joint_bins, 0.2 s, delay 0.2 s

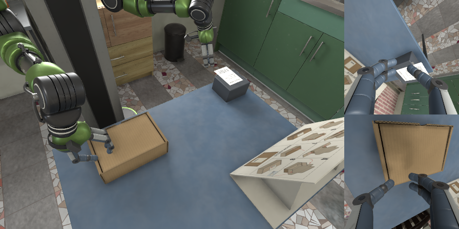R joints -14 7 91 -19 -98 -76, 512 -98 127, 7 37 -93, 0 93 37, 30, tips 0 -24 145, 12 23 146, -12 23 146. L joints 32 -16 117 -30 -94 -71, 346 433 154, 36 7 -93, -72 65 -23, 21, tips 0 20 145, 12 -19 147, -12 -18 147. Torso joints 759. Base. Camera 852 -83 640, -53 36 -77, 53 85 3

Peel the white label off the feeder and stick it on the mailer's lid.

128 128 128 128 128 128 61 128 128 128 128 128 128 128 128 128 173 134 116 169 128 120 44 128 128 128 128 128 128 128 128 128 128 128 128 128
